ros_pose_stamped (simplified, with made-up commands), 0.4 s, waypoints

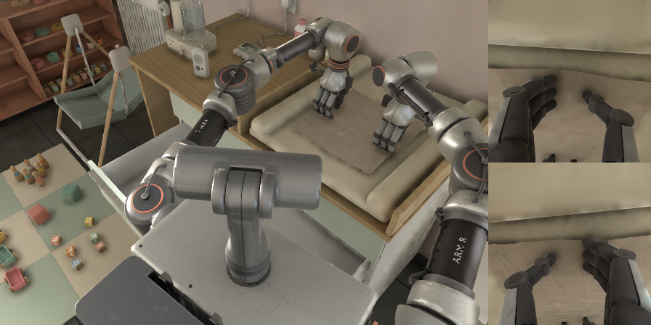R 689 -11 930, -1 -1 -100, -99 17 0, 40, tips 0 -30 145, 23 28 146, 0 28 146, -23 28 146. L 728 204 930, 0 0 -100, 99 -17 0, 40, tips 0 29 145, 23 -28 147, 0 -28 146, -23 -28 146. Base. Camera -165 -187 1639, 54 46 -71, 62 -78 -4
right_pose: {position: {x: 0.6892, y: -0.0115, z: 0.9300}, orientation: {x: 0.644, y: -0.765, z: 0.001, w: 0.005}}
right_gripper: {position: 0.0401}
right_thumb: {thumb_x: 0.0000, thumb_y: -0.0298, thumb_z: 0.1446}
right_index: {index_x: 0.0230, index_y: 0.0276, index_z: 0.1465}
right_middle: {middle_x: 0.0000, middle_y: 0.0279, middle_z: 0.1464}
right_ring: {ring_x: -0.0230, ring_y: 0.0280, ring_z: 0.1464}
left_pose: {position: {x: 0.7280, y: 0.2041, z: 0.9302}, orientation: {x: -0.765, y: -0.643, z: -0.002, w: 0.002}}
left_gripper: {position: 0.0395}
left_thumb: {thumb_x: 0.0000, thumb_y: 0.0294, thumb_z: 0.1450}
left_index: {index_x: 0.0230, index_y: -0.0281, index_z: 0.1465}
left_middle: {middle_x: 0.0000, middle_y: -0.0278, middle_z: 0.1464}
left_ring: {ring_x: -0.0230, ring_y: -0.0279, ring_z: 0.1463}
base: {forward: 0.0000, left: 0.0000, turn_left: 0.000}

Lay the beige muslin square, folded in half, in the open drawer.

right_pose: {position: {x: 0.6885, y: -0.0112, z: 0.9267}, orientation: {x: 0.644, y: -0.765, z: 0.001, w: 0.005}}
right_gripper: {position: 0.0402}
right_thumb: {thumb_x: 0.0000, thumb_y: -0.0290, thumb_z: 0.1455}
right_index: {index_x: 0.0230, index_y: 0.0284, index_z: 0.1464}
right_middle: {middle_x: 0.0000, middle_y: 0.0283, middle_z: 0.1469}
right_ring: {ring_x: -0.0230, ring_y: 0.0284, ring_z: 0.1465}
left_pose: {position: {x: 0.7270, y: 0.2029, z: 0.9272}, orientation: {x: -0.766, y: -0.643, z: -0.001, w: 0.002}}
left_thumb: {thumb_x: 0.0000, thumb_y: 0.0293, thumb_z: 0.1451}
left_index: {index_x: 0.0230, index_y: -0.0280, index_z: 0.1466}
left_middle: {middle_x: 0.0000, middle_y: -0.0283, middle_z: 0.1467}
left_ring: {ring_x: -0.0230, ring_y: -0.0282, ring_z: 0.1466}
base: {forward: 0.0001, left: 0.0000, turn_left: 0.000}
